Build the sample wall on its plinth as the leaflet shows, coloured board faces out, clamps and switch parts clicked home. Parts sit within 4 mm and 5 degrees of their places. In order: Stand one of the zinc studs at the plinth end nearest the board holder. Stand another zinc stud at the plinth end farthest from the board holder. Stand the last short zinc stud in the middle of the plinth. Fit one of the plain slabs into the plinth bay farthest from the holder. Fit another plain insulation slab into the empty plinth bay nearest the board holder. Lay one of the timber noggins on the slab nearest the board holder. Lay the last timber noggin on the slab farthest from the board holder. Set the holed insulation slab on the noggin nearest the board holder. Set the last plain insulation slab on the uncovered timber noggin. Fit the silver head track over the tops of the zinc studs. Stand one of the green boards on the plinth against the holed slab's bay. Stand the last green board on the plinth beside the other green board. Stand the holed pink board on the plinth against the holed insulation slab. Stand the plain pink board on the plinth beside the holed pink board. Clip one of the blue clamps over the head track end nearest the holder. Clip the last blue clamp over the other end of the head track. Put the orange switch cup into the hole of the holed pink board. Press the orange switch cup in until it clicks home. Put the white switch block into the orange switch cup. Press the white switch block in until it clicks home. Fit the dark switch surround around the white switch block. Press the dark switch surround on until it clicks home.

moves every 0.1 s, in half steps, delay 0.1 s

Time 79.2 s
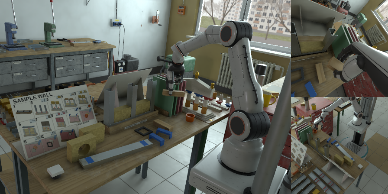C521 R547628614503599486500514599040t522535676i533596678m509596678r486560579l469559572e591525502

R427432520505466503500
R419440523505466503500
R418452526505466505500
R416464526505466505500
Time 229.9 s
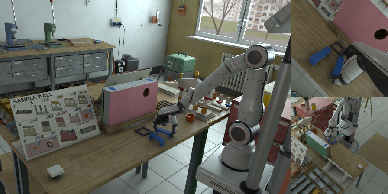C521 R543683580499600500413500549058t521512677i521620678m509562604r486557592l470555584e626547514

R500476500t503548491i504453490m500500495r500500496l501501496
R501454504m500500496r500500496
R501436512t503547491m500500496r500501496l500501497
R499424525m500500496r500501496l500501497
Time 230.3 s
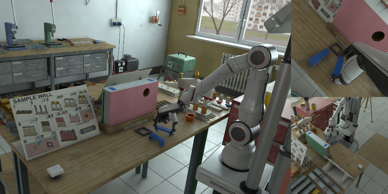C521 R543678580499600500413499549056t521513677i521620678m509561597r486557587l470557578e629547511

R499414535m500500496r500501496l500501497
R501404541m500500496r499501496l500501497
R499402543498504498500
R497402544500508500500m500501497r499502498l500501498
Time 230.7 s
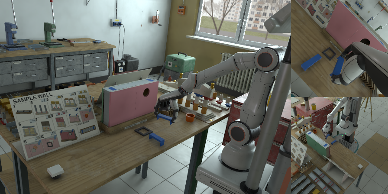C521 R542659586499600500413499549056t522513677i521620678m509561592r486558582l470558575e634547505

R496400548500508500500
R494402550500508498500m500502498r500502498
R491406553500510498500
R486408558500512500500
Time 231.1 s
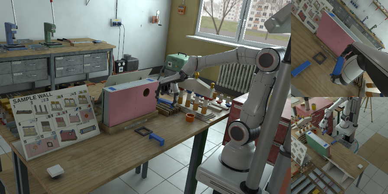C521 R541638597499600500416500554057t522513677i521620678m509563589r486560580l469559573e634547505

R481414565500510500500
R474424571500510500500
R467434575500510500500
R462440580502510500500
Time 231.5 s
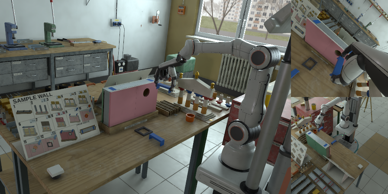C521 R537619611499600499421500561057t522513677i521620678m509564589r486561580l469559573e628547512

R457452585502510500500
R451462588502510502500
R447474589502510502500
R449488587502510502500
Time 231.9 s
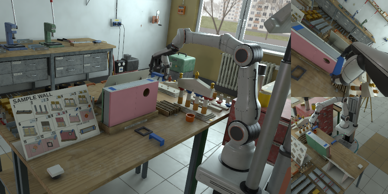C521 R527608629500600499425501567057t522513677i521620678m509564589r486561580l469559573e617549528

R458508570
R473530547
R487532523503502503500
R497516507t501547491
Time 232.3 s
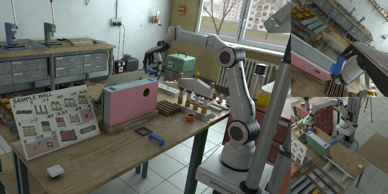C521 R518610645500600498428502570057t522513677i521620678m509564589r486561580l469559573e606556543

hold
hold
R502498498502500500500
hold
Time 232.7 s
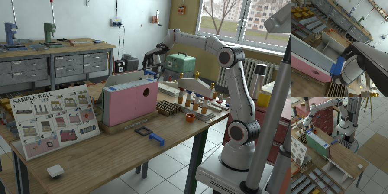C521 R517612646499600499429500571057t520513677i521620678m509564589r486561580l469559573e606556543

hold
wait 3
R502496498
hold
hold
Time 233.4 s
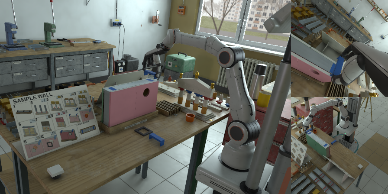C521 R517612646500600500429500571057t520513677i521620678m509564589r486561580l469559573e606556543

R502498498
hold
R502500498t504547491
R502508498502500498500
R501518496503500497500
R501522496503500497500
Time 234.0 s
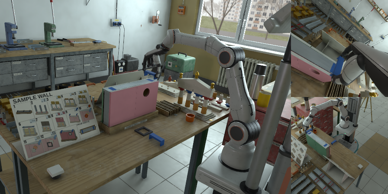C521 R517614645501600500429500571057t520513677i521620678m509564589r486561580l469559573e606556542

R502520498
R502518498
R502518498
R502522498
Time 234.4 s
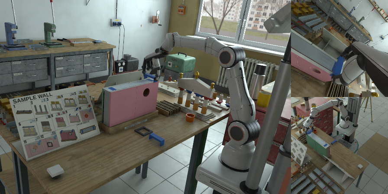C521 R517619645501600501429500571057t520513677i521620678m509564589r486561580l469559573e606555542

R502524500
R502514500
hold
hold
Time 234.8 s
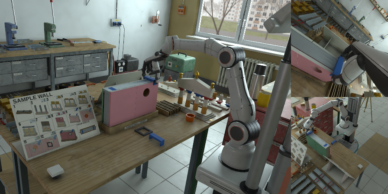C521 R517623645502600502429500571057t520513677i521620678m509564589r486561580l469559573e606555542

R502498498
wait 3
R502500500500502500500
R500502500500502498500
R500510498
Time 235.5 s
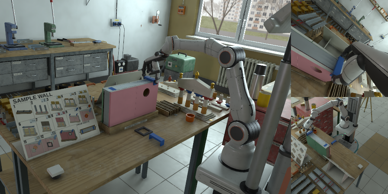C521 R517623645502600501430500571057t520513677i521620678m509564589r486561580l469559573e606555541

R502516498
R503522497
R502530500
R502538500
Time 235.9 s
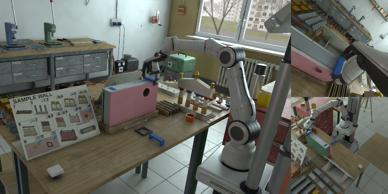C521 R517624645502600502430500571057t520513677i520619678m509564589r486561580l469559573e606555542

R503546497
hold
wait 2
R502550500
R502554500
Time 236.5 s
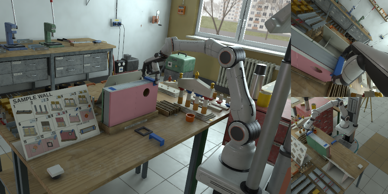C521 R517624645502600502430499571057t520513676i520619677m509564589r486561580l469559573e606555542

hold
R503554497
hold
hold
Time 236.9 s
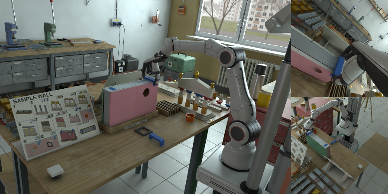C521 R517624645501600503430499571057t520513676i520619677m509564589r486561580l469559573e606555542

R504534499
R503514497
R502504498
R502496500
R502490500
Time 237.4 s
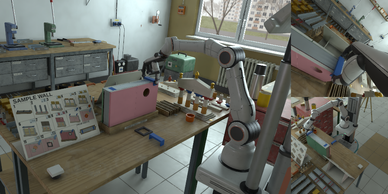C521 R517624645502600502430500571057t520513676i520619677m509564589r486561580l469559573e606556542

R502486500
hold
hold
hold
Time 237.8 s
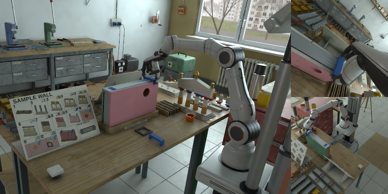C521 R517623645502600501430501571058t520512676i521618677m509564589r486561580l469559573e606556542

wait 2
R502504498t502525498i502477498
R503510497t499500500i500499500
R503508497t500499500i500501500
Rt500499500i500501500
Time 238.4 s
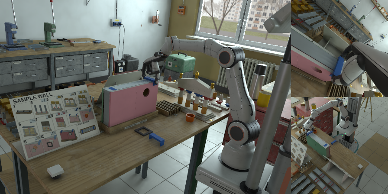C521 R517624645502600501430501571060t520511676i520620677m509564589r486561580l469559573e606556542

Rt500499500i500501500
Rt500498500i500502500
Rt500493500i500508500m500499506r500500504l501498503
Rt501492500i501512500m500499508r500498505l501496505
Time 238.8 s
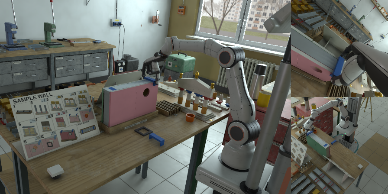C521 R517624645502600501430501571063t520508676i520622677m509564589r486561580l469559573e606555542

Rt501494500i501507500m500499508r500497510l500499506
Rt501499500i501501500m500500509l500499504
R502494498m500500508r500500505
R502466498m500500506r500500503l501500502
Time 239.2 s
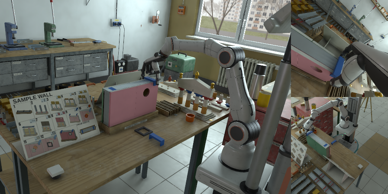C521 R517624645502600501430501571073t521502676i521631677m509562600r486557590l469556579e606555542

R503436495m500500503r500500503l501500502
R511426475l501500502
R522434448r500500502l500500502
R531462424l500500503
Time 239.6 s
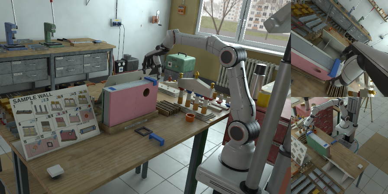C521 R519612641502600501430501571072t521503676i521630677m509562605r486558593l470556581e607554540

R538492410
R539516404
R537524404l501499501
R535532407498500500500
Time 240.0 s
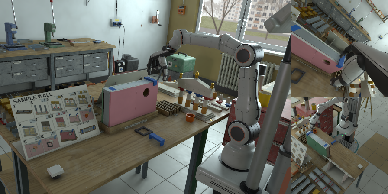C521 R527611622502600502430500571072t521503676i521630677m509562605r486558594l469556584e619548524

R534536409
R532542409
R526546409496500499500
R518552410
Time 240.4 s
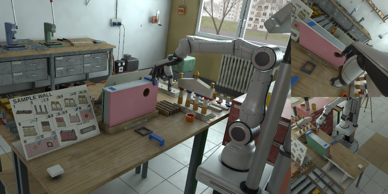C521 R534619602501600502430499572072t521503676i521630677m509562605r486557594l470555585e632547509

R513556416
R505562419498500500500
R500568422
R492574426
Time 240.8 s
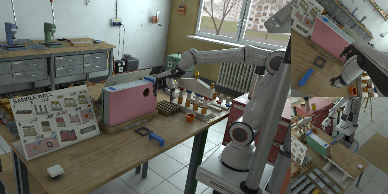C521 R536632583500600502430499572072t521503676i521630677m509562605r486557594l470555585e642548501

R487576431496500501500
R486580435
R488582441
R489588447
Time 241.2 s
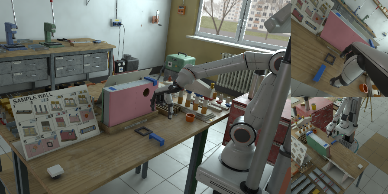C521 R533649569501600501431500572072t521503676i521630677m509562605r486557594l470555585e646549502

R490588455498500502500
R494580471
R497568484
R499538496
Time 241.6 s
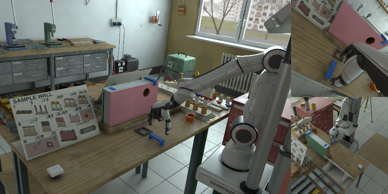C521 R531668560500600500431500572072t521503676i521630677m509562605r486557594l470555585e640548507

hold
hold
R502498500
hold
